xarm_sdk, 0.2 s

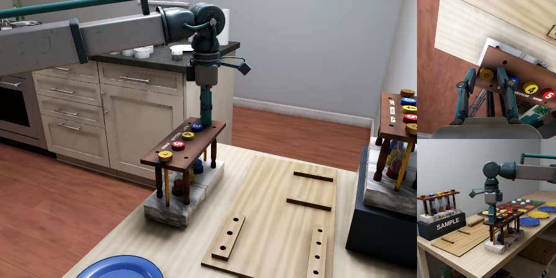R 595 516 168, 0 0 -100, 47 -88 0, 42. Base. Camera 936 -220 488, -37 82 -43, 91 42 1
arm.set_servo_cartesian([594.8, 516.2, 167.6, -179.9, -0.4, 28.1])
arm.set_gripper_position(375)
base.move(0.0, 0.0, 0.0)

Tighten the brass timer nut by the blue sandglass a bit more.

arm.set_servo_cartesian([593.9, 515.8, 180.6, -179.9, -0.4, 28.1])
arm.set_gripper_position(374)
